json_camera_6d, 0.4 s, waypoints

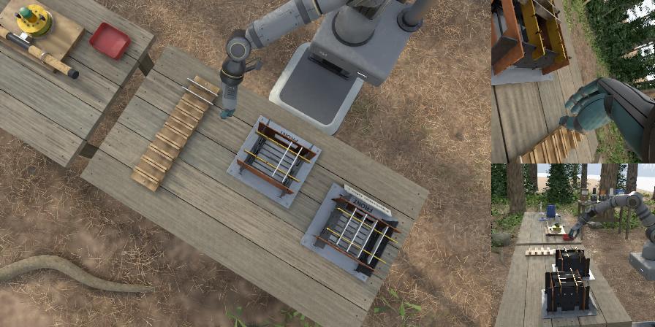R -62 -171 986, -29 14 95, -4 99 -16, 15, tips 13 25 105, 18 53 105, 3 53 105. Base. Camera 1919, 0 -14 -99
{"arm": {"position": [-0.062, -0.171, 0.986], "rotation": [0.957, 0.086, 0.277, -0.041, 0.986, -0.162], "gripper": 0.015, "thumb": [0.013, 0.025, 0.105], "index": [0.018, 0.053, 0.105], "middle": [0.003, 0.053, 0.105]}, "base": [0.000, 0.000, 0.000]}

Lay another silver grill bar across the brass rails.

{"arm": {"position": [-0.159, -0.239, 1.082], "rotation": [0.830, 0.504, 0.238, -0.489, 0.863, -0.123], "gripper": 0.015, "thumb": [0.013, 0.025, 0.105], "index": [0.018, 0.053, 0.105], "middle": [0.003, 0.054, 0.105]}, "base": [0.000, 0.000, 0.000]}
